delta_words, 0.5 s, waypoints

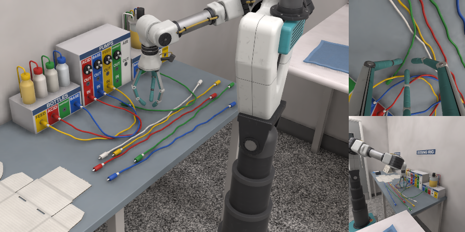R -59 970 1553, 0 100 0, -21 0 -98, 28, tips 0 -21 200, 18 10 200, -17 10 199. Base. Camera 1795, 2 55 83, 100 -3 0

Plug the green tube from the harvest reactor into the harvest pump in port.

R left 19 down 36 away 4 cw 1 close 9t500506500i495497500m504498501 B500500500
